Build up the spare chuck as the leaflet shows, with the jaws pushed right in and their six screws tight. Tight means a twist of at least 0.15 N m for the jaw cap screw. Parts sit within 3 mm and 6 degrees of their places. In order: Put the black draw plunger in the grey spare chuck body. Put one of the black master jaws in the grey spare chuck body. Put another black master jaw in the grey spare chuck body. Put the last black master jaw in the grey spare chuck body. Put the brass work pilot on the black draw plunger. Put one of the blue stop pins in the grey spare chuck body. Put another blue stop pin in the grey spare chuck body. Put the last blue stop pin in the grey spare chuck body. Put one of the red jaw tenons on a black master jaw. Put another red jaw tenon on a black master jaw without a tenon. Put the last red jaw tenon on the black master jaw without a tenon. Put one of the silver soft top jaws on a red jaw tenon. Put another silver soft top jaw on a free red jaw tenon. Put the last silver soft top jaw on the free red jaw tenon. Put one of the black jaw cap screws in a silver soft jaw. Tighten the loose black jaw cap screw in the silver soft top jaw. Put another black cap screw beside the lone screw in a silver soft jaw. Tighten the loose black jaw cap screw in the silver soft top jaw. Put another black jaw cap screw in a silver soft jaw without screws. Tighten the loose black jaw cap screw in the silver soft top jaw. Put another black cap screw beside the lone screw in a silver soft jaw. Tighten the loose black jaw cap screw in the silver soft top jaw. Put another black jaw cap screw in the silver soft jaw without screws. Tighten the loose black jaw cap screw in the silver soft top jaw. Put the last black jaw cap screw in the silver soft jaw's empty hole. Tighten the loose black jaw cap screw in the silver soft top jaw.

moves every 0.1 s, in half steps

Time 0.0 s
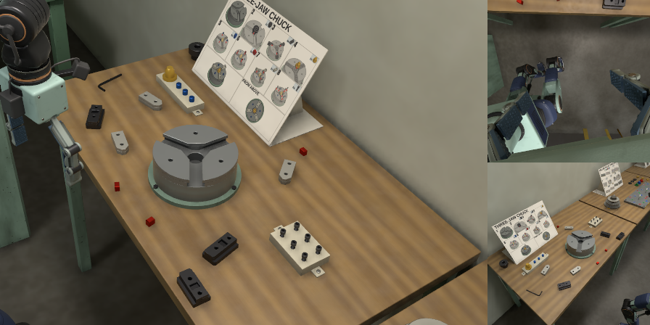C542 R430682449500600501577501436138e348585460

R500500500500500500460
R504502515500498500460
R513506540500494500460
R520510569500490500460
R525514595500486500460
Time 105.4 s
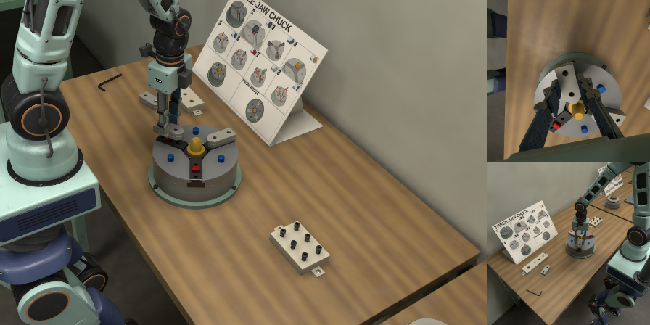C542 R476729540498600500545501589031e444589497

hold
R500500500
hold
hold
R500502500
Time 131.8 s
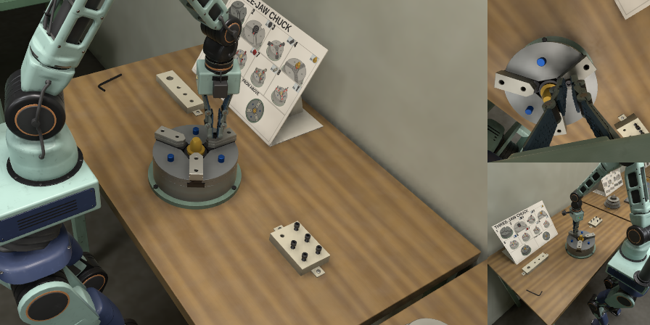C542 R503729539500600501600500503010e460595497

R499500498501620502500
R499500498501618502500
R499500498498618501500
R499500498498620501500
R499500498500620500500
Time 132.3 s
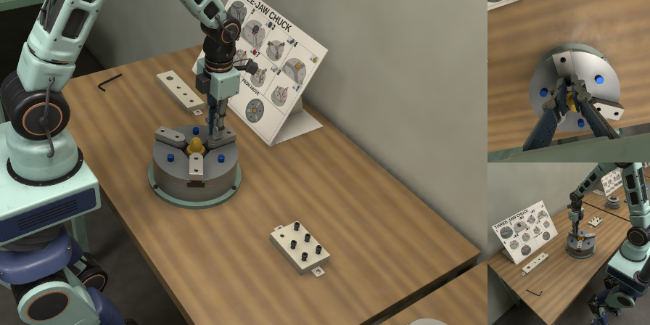C542 R504729539500600500546500411010e455595503

R499500498500620500500
R499500498500618500500
R499500498500620500500
R499500498500618500500
R499500498500618500500
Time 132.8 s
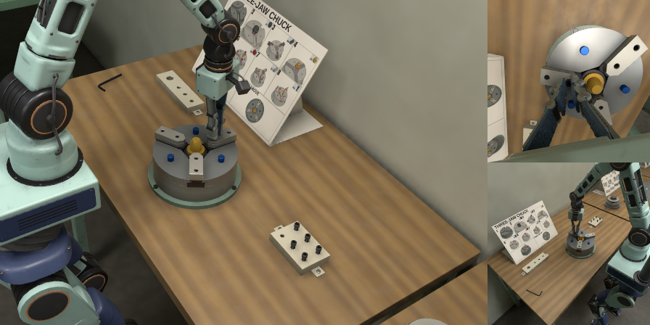C542 R504729539500600500440500420010e451595509

R499500498500618500500
R499500498500618500500
R499500498500620500500e488504518
R499500498500620500500
R499500498500620500500
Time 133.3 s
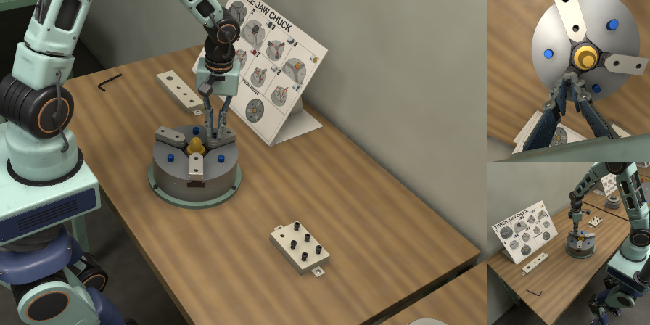C542 R503729538500600500402500519010e447596515

R499500498500618500500
R499500498500614500500
R499500498498590501500
R499500498498560501515
R499500498500530500509e490504515
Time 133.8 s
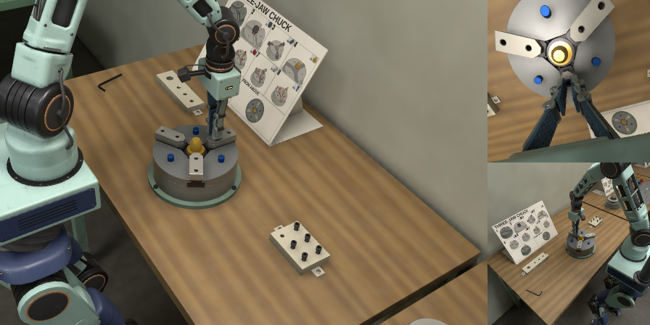C542 R503729539499600500453500588011e444598521

hold
hold
R501500502498494501500
R500500500498466501500
R500500500500434500500
